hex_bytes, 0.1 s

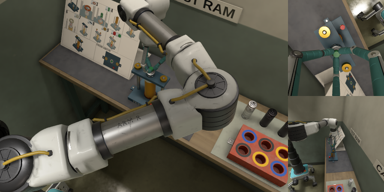R 25 741 637, 1 100 1, -100 1 4, 12, tips 0 -11 199, 11 6 198, -11 7 199. Base. Camera 938, 0 82 57, 100 0 0

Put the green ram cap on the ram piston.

7F380381B800800800FFF800800800800800800800800800800800800
